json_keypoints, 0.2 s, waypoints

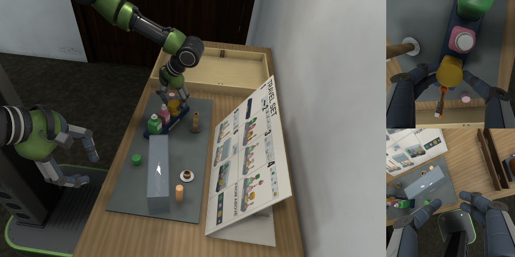R 420 -275 275, 41 11 -91, -21 -95 -21, 31, tips 0 -25 145, 12 23 146, -12 24 147. L 515 174 79, 5 -2 -100, -97 23 -5, 38, tips 0 27 145, 12 -27 146, -12 -28 146. Base. Camera 653 -554 713, -5 69 -72, 99 13 5
{"right": {"points": [370.4, -288.3, 383.7, 425.0, -250.6, 280.5, 414.3, -299.1, 269.6], "thumb": [0.0, -24.6, 145.4], "index": [11.5, 23.2, 146.1], "middle": [-11.5, 23.7, 146.5]}, "left": {"points": [509.5, 177.1, 198.8, 487.1, 180.9, 77.5, 543.1, 167.6, 80.5], "thumb": [0.0, 27.2, 145.0], "index": [11.5, -27.2, 146.3], "middle": [-11.5, -28.0, 146.3]}, "base": [0.0, 0.0, 0.000]}

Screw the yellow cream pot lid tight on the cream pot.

{"right": {"points": [370.4, -288.3, 383.7, 424.9, -250.6, 280.5, 414.2, -299.1, 269.6], "thumb": [0.0, -24.2, 145.6], "index": [11.5, 22.8, 146.0], "middle": [-11.5, 23.9, 146.5]}, "left": {"points": [512.2, 180.3, 199.1, 501.9, 191.4, 78.1, 530.1, 159.1, 80.4], "thumb": [0.0, 14.3, 142.0], "index": [11.5, -17.8, 143.9], "middle": [-11.5, -18.4, 143.9]}}
